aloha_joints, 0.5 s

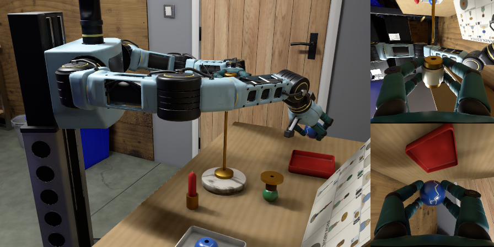R joints 92 33 -95 66 104 -43 -104, 703 -114 141, 51 48 -71, -68 74 1, 30, tips 19 -23 130, 19 24 130, -19 25 130, -19 -23 131. L joints 72 34 -73 91 -21 48 9, 459 -81 268, -21 -98 0, 98 -21 0, 30, tips 19 25 130, 19 -21 130, -19 -26 130, -19 27 130. Torso joints 579. Base. Camera 339 -1013 495, -1 94 -35, 100 1 -1
[1.260, 0.588, -1.279, 1.593, -0.363, 0.838, 0.155, 0.27, 0.019, 0.025, 0.130, 0.019, -0.021, 0.130, -0.019, -0.026, 0.130, -0.019, 0.027, 0.130, 1.611, 0.571, -1.664, 1.150, 1.807, -0.753, -1.818, 0.27, 0.019, -0.023, 0.130, 0.019, 0.024, 0.130, -0.019, 0.025, 0.130, -0.019, -0.023, 0.131, 0.579, 0.000, 0.000, 0.000]

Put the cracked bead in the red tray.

[1.260, 0.589, -1.278, 1.595, -0.362, 0.838, 0.155, 0.13, 0.019, 0.016, 0.128, 0.019, -0.006, 0.125, -0.019, -0.005, 0.123, -0.019, 0.004, 0.123, 1.512, 0.405, -1.746, 0.991, 1.730, -0.587, -1.712, 0.14, 0.018, -0.009, 0.126, 0.019, 0.001, 0.122, -0.019, 0.001, 0.121, -0.019, -0.001, 0.122, 0.579, 0.000, 0.000, 0.000]
